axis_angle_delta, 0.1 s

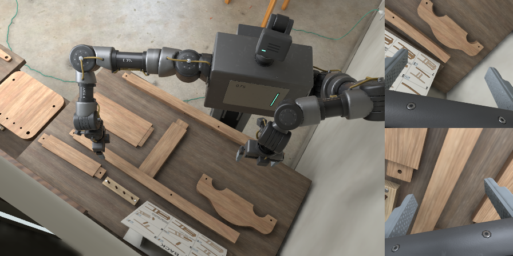R 278 -607 115, 0 0 -100, -98 -19 0, 96. L 387 17 520, 0 0 -100, 0 100 0, 110. Base. Camera 772 -229 1551, -42 1 -91, -13 99 7

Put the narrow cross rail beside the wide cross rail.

right position: 1.1 -5.1 0.8; rotation: -0.02 -0.01 -1.00 10.3
left position: 0.0 0.0 0.0
base: 0.0 0.0 0.0
